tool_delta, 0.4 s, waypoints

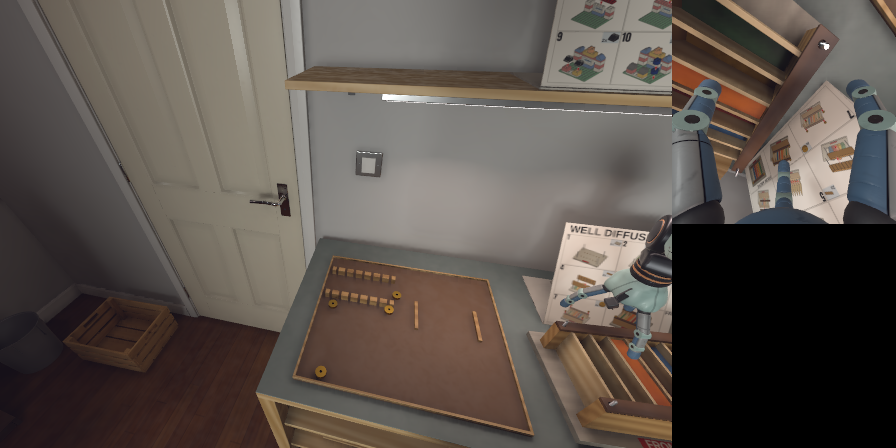R 648 568 375, 6 100 0, 12 -1 99, 142, tips 0 -82 147, 71 41 146, -71 41 147. Base. Camera 1574, 0 60 80, 100 0 0

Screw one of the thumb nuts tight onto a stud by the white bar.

R524507479500500496479t500515500i487493500m513493500
